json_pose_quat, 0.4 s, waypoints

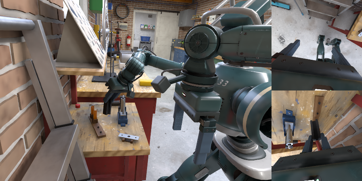R 497 -158 151, 47 -34 -81, 76 62 18, 27. L 320 266 227, 0 0 -100, 0 -100 0, 110. Base. Camera 491 575 444, -15 -94 -32, -99 13 6
{"right": {"position": [0.497, -0.158, 0.151], "rotation": [0.302, 0.433, 0.848, -0.046], "gripper": 0.027}, "left": {"position": [0.320, 0.266, 0.227], "rotation": [0.000, 1.000, 0.000, 0.000], "gripper": 0.110}, "base": [0.000, 0.000, 0.000]}

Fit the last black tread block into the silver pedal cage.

{"right": {"position": [0.436, -0.189, 0.204], "rotation": [0.234, 0.592, 0.752, -0.169], "gripper": 0.025}}
